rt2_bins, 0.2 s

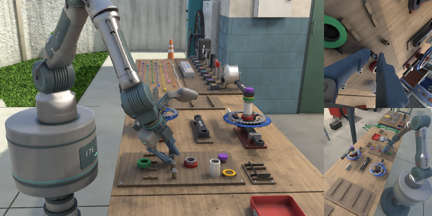R 536 -151 36, 30 47 -83, 44 70 56, 21. Base. Camera 756 -1114 513, -25 92 -32, 97 26 0

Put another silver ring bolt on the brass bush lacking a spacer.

0 128 128 127 128 128 128 195 128 128 128
